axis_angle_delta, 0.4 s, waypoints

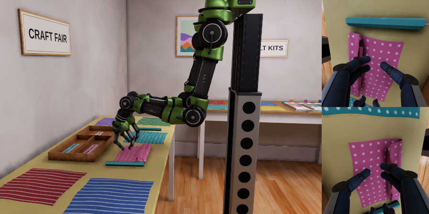R 496 -10 865, -24 1 -97, -97 4 24, 22, tips 0 -20 145, 12 19 146, -12 19 147. L 502 126 865, -24 0 -97, 97 0 -24, 21, tips 0 20 146, 12 -19 146, -12 -19 147. Base. Camera 232 1443 1326, 7 -98 -18, -100 -7 1

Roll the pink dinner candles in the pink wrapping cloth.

right position: 3.4 -0.2 -2.9; rotation: -0.03 -1.00 -0.04 13.5; gripper: 2.2; thumb: 0.0 0.0 0.0; index: 0.0 0.1 0.0; middle: 0.0 0.0 0.0
left position: 3.6 -0.2 -2.9; rotation: 0.00 -1.00 0.06 13.6; gripper: 2.1; thumb: 0.0 0.0 0.0; index: 0.0 0.0 0.0; middle: 0.0 0.0 0.0
